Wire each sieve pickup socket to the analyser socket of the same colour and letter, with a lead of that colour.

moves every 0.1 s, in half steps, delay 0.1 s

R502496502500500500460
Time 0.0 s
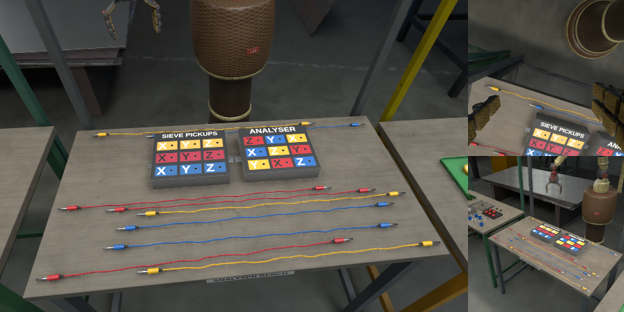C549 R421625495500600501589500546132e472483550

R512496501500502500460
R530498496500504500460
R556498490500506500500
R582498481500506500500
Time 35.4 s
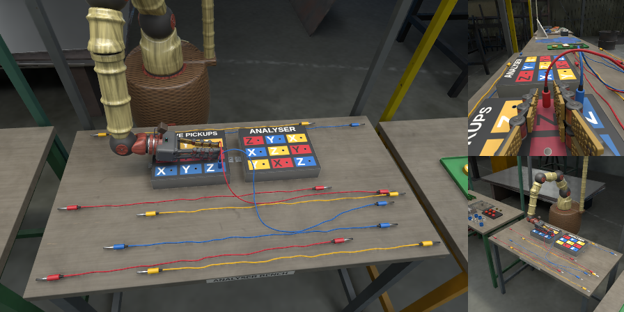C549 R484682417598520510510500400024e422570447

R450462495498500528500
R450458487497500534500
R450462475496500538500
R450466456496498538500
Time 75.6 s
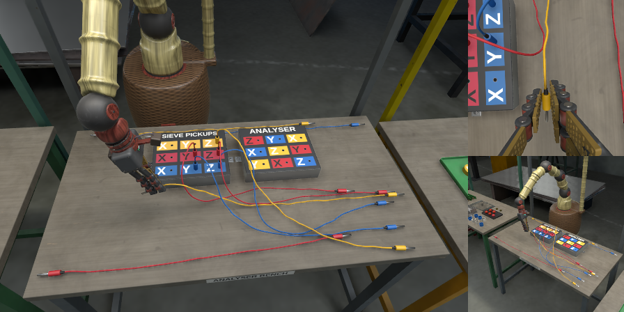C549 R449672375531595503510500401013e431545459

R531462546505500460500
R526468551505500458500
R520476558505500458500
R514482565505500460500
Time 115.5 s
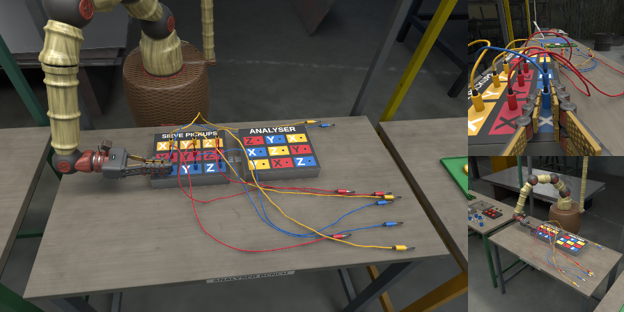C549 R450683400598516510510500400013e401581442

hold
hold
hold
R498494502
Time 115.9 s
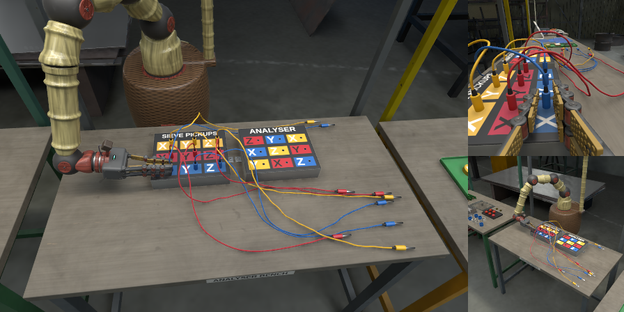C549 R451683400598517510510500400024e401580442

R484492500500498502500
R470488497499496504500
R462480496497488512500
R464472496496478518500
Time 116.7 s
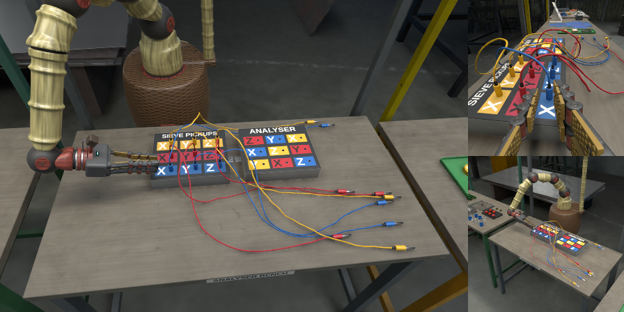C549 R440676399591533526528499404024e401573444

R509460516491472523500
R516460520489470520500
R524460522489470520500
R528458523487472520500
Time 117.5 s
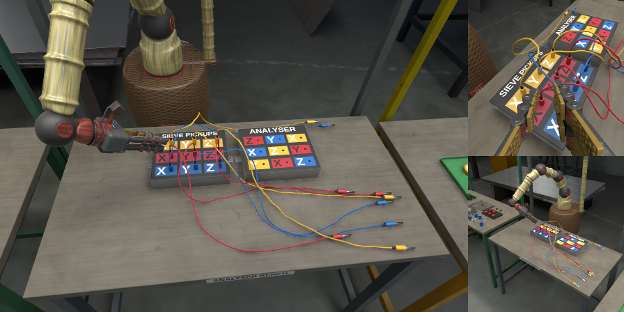C549 R447660406559564549565499424024e420552454

R531466527482472516500
R529470527482472516500
R528470529480472514500
R528474529481474512500
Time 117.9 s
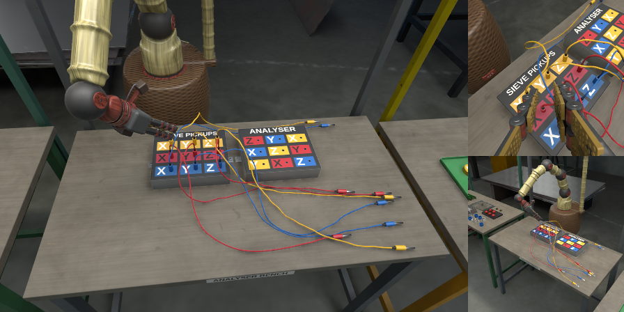C549 R453654412539577550579500439024e430543465

R528476529481474512500
R528478531479472512500
R526478530477472509500
R526478530478472507500
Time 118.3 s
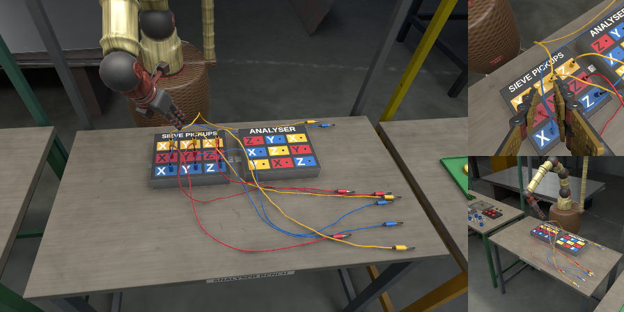C549 R460649417522587544590500456024e437535477

R526480530478472507500
R524482530478474507500
R524484530478474505500
R524484530477472503500
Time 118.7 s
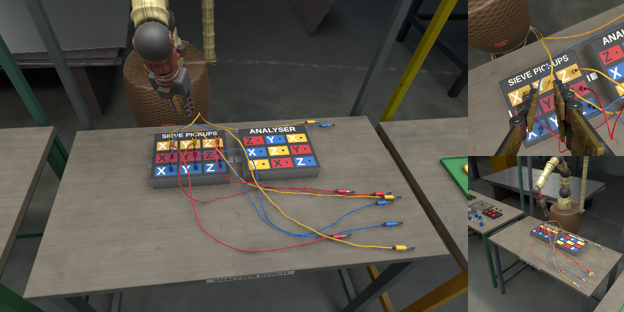C549 R466646424508594532597500475024e441529491

R524484530477472503500
R522484530477474501500
R520486529478474499500
R519488527480476500500
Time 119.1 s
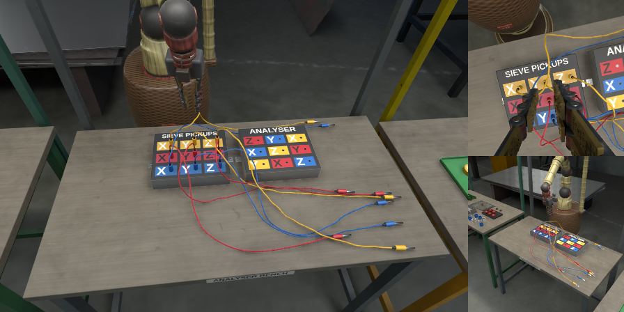C549 R471643430501599516600500495024e441525506

R514490521484482498500
R509494514490488498500
R503496507496494499500
hold
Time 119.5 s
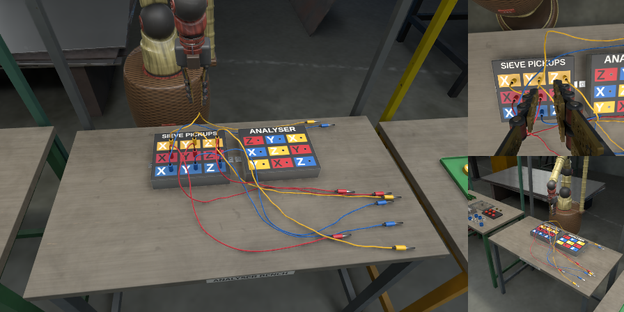C549 R475642434500600504600500510024e438524516

hold
hold
hold
hold
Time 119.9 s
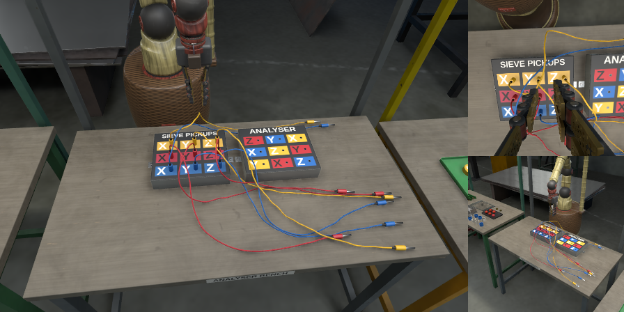C549 R475642434500600504599500510024e438524516

R496496501
R494496501
hold
hold
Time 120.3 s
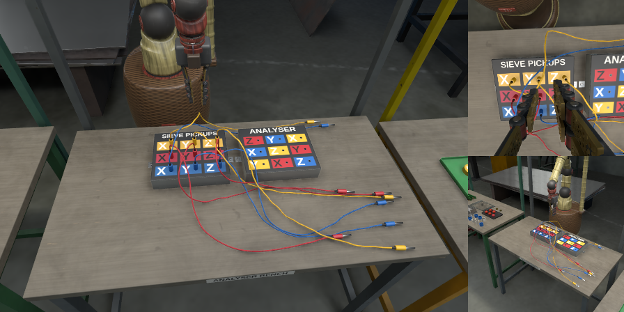C549 R475642434500600504599500510024e438524516

hold
B500501500
B500505500
B500512500
B500521500
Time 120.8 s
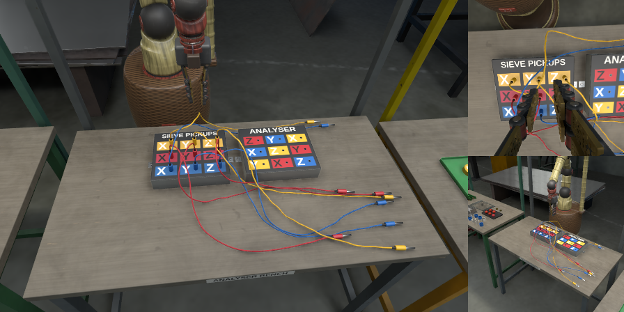C549 R475642434500600504599500510024e439524516

B501529500
B501537500
B501544500
B501549500
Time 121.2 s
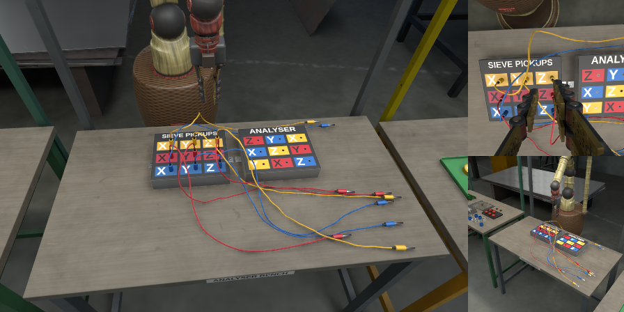C549 R489642435500600504599499510024e455524517

B501554500
B501558500
B501561500
B501563500
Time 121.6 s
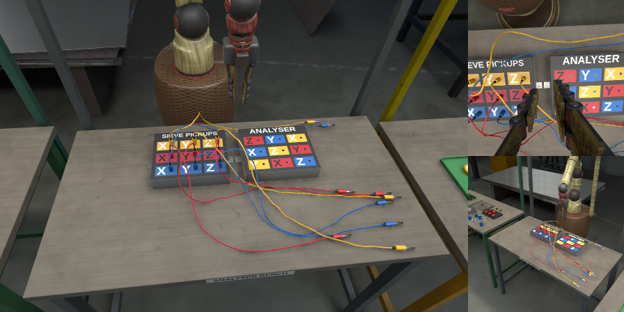C549 R509642437500600504599500510024e473524519

B501564499
B501564499
B501563500
B501561500
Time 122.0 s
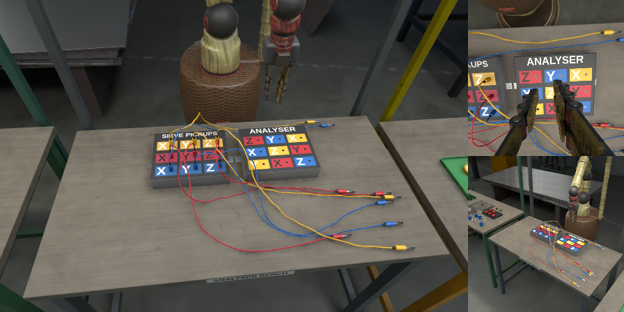C549 R540642439500600504599500510024e506524522

B500557500
B500552500
B501547500
B501541500
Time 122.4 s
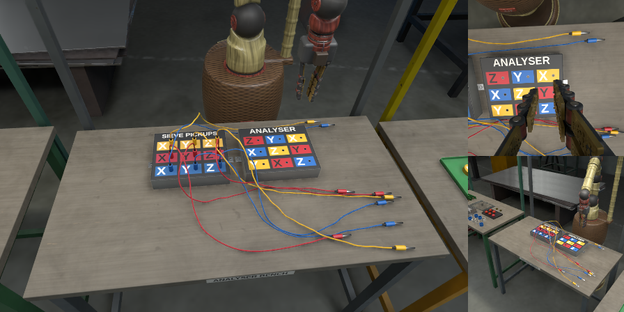C549 R561642441500600504599500510024e524524523

B500534500
B500527500
B501519500
B501510500
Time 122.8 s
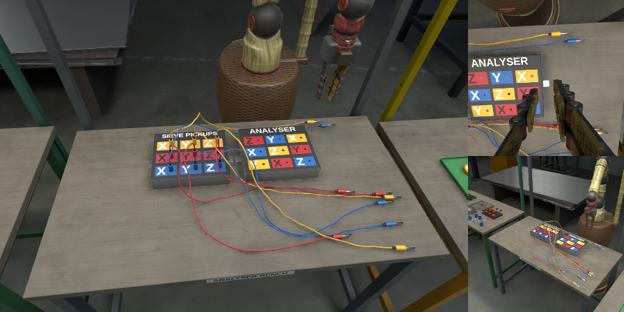C549 R577642442500600504599500510024e541524525

hold
hold
R497496503
hold
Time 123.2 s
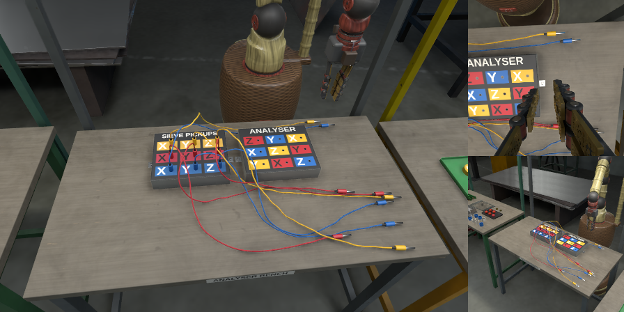C549 R578642442500600504599500510024e541524525

hold
hold
hold
hold
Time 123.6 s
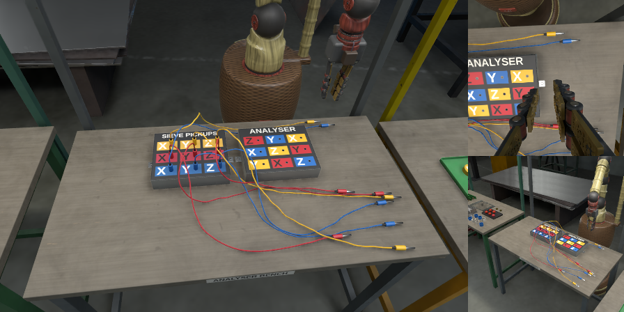C549 R578642442500600504599500510024e542524525

R499502506498494500500
R502506511498486500500
R503512515498478500500
R504518517496470499500
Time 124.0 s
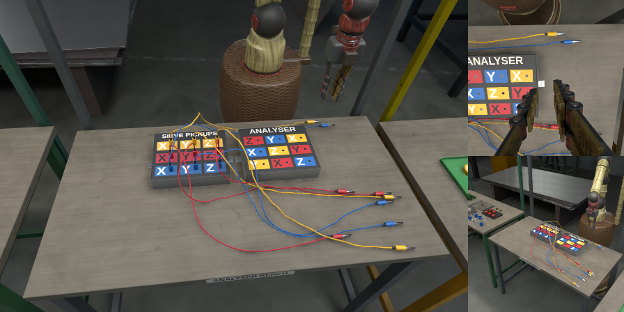C549 R579643443500600503599500517024e541524525

R504522519494466499500
R505522522494464499500
R505522522497464497500
R506522520497464497500
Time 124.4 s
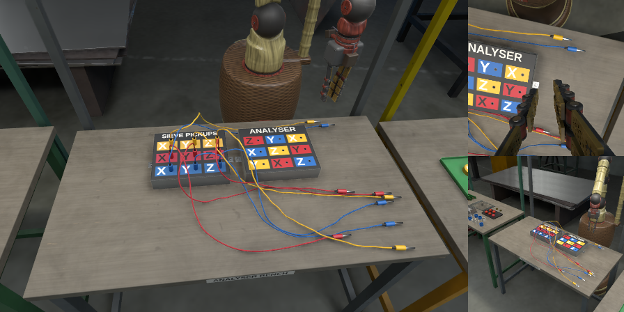C549 R580648447500600500592500538024e541524527

R506522520495464497500
R505522522495464497500
R505522524497464497500
R505522522497464495500
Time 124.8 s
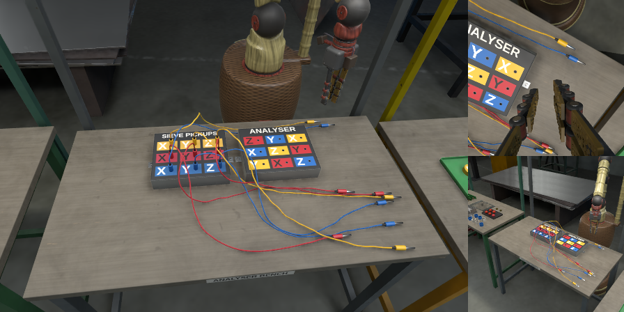C549 R582653451502600497579500561024e540525529

R506522520497464495500
R505524522497464495500
R507522522497464495500
R507522522497464495500
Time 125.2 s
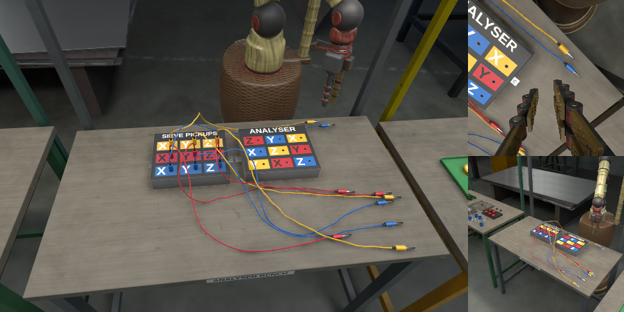C549 R583659455506600496560500580024e540525530

R507522522497464495500
R507522522497464495500
R507522524497464495500
R509524525499464496500
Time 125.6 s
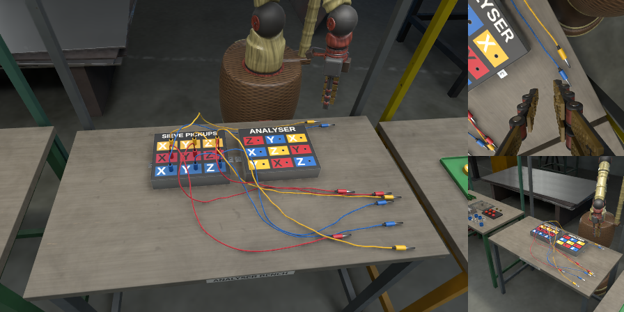C549 R586664459510599496536500593024e540526530

R509528525499462496500
R511530525499464494500
R509536525499466494500
R507538522499468496500
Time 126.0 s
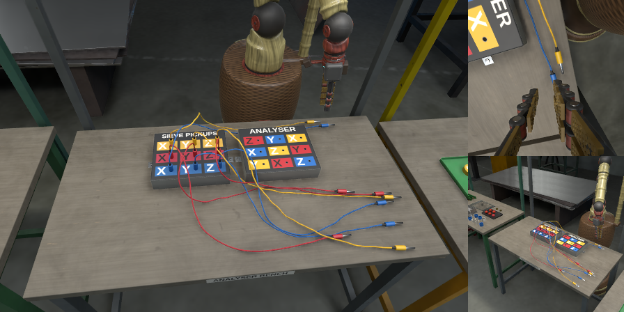C549 R588671464514599499510500600024e541528528

R504534517501476496500
R504524511500484498500
R501512506
hold
